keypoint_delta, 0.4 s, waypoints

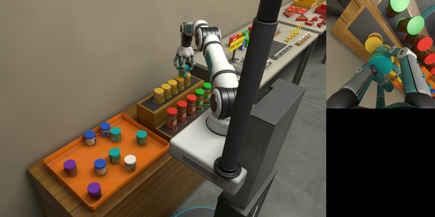R 161 856 1548, 0 100 0, -71 0 -71, 49, tips 0 28 100, 33 -12 148, 21 28 147, -21 28 147, -34 -11 148. Base. Camera 1141, 2 61 79, 100 -4 0

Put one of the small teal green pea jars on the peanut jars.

R500501500505500504497500496t500500501i507497500m505507500r496506500l492498500 B500500500
